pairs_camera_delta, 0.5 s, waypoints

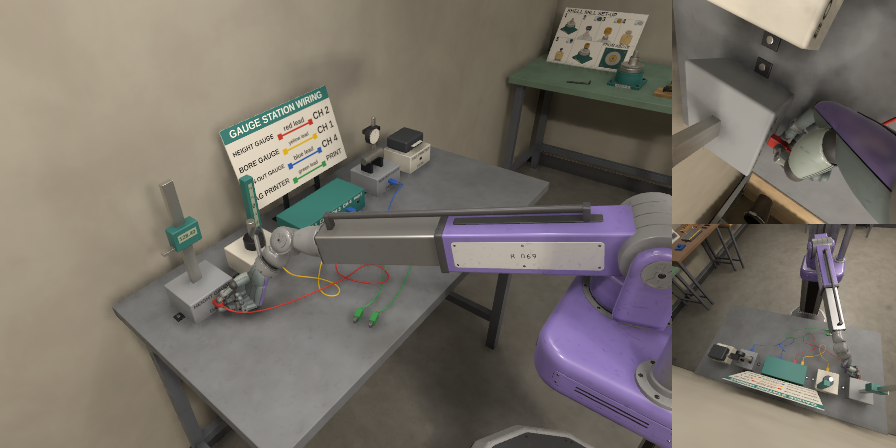R -286 191 1169, -86 43 -28, 8 65 76, 2, tips 20 50 117, 20 70 123, 3 63 124, -8 25 75, -19 28 73. Base. Camera 1720, -6 -81 -58

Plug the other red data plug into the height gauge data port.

position x=-6 y=-7 z=+0 rotation rx=+0.5 ry=-0.2 rz=+0.8 grip=-2 thumb thumb_x=+6 thumb_y=+25 thumb_z=-18 index index_x=+0 index_y=-16 index_z=-3 middle middle_x=+2 middle_y=-8 middle_z=-3 ring ring_x=+0 ring_y=+0 ring_z=+2 little little_x=+3 little_y=+1 little_z=-1 | base forward=+0 left=+0 turn_left=+0.0
